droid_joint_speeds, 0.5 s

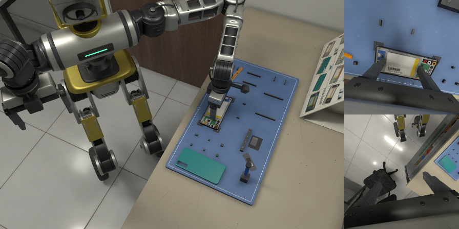R joints 155 36 -120 95 -41 101 -131, 359 -183 381, 0 0 -100, 0 100 0, 110. L joints 77 88 -89 126 -97 80 78, 312 359 29, -1 0 -100, 65 -76 0, 86. Torso joints 344. Base. Camera 910 -45 1059, -52 19 -83, 40 92 -4

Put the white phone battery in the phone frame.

[0.00, 0.00, 0.00, 0.00, 0.00, 0.00, 0.00, 0.00, 0.01, 0.01, 0.02, 0.01, 0.02, 0.02, 0.00, 0.21, 0.000, 0.000, 0.000, 0.000]
